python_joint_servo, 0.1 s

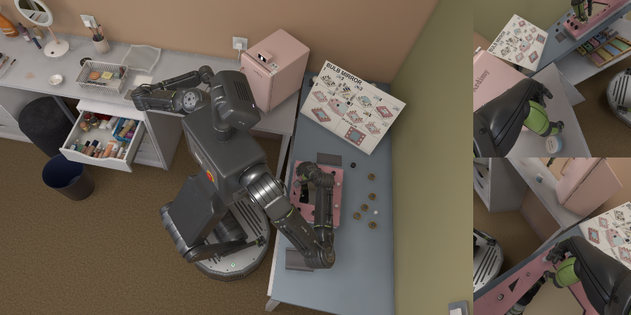R joints 17 52 -42 121 66 -57 -25, 335 -132 65, -1 5 -100, 34 94 5, 21, tips 15 28 125, 24 65 125, 6 65 125, -10 40 66, -22 39 59. L joints -51 49 43 136 79 -64 -28, 252 341 137, 0 0 -100, -78 63 0, 37, tips 15 -12 124, 15 -82 125, 6 -44 74, -9 -41 66, -21 -39 60. Torso joints 444. Base. Camera -281 -530 1441, 27 41 -87, 84 -55 0
right.servo_j([0.303, 0.904, -0.737, 2.107, 1.158, -0.995, -0.433])
right.gripper.move(0.021)
right.move_thumb(0.015, 0.028, 0.125)
right.move_index(0.024, 0.065, 0.125)
right.move_middle(0.006, 0.065, 0.125)
right.move_ring(-0.010, 0.040, 0.066)
right.move_little(-0.022, 0.039, 0.059)
left.servo_j([-0.899, 0.863, 0.748, 2.370, 1.380, -1.110, -0.492])
left.gripper.move(0.037)
left.move_thumb(0.015, -0.012, 0.124)
left.move_index(0.015, -0.082, 0.125)
left.move_middle(0.006, -0.044, 0.074)
left.move_ring(-0.009, -0.041, 0.066)
left.move_little(-0.021, -0.039, 0.060)
torso.move(0.444)
base.move(0.000, 0.000, 0.000)

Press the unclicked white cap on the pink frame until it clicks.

right.servo_j([0.295, 0.894, -0.759, 2.084, 1.120, -1.010, -0.432])
right.gripper.move(0.022)
right.move_thumb(0.015, 0.029, 0.125)
right.move_index(0.024, 0.066, 0.126)
right.move_middle(0.006, 0.066, 0.126)
right.move_ring(-0.010, 0.040, 0.065)
right.move_little(-0.021, 0.040, 0.060)
left.servo_j([-0.895, 0.868, 0.747, 2.372, 1.379, -1.112, -0.485])
left.move_ring(-0.010, -0.041, 0.066)
left.move_little(-0.021, -0.039, 0.059)
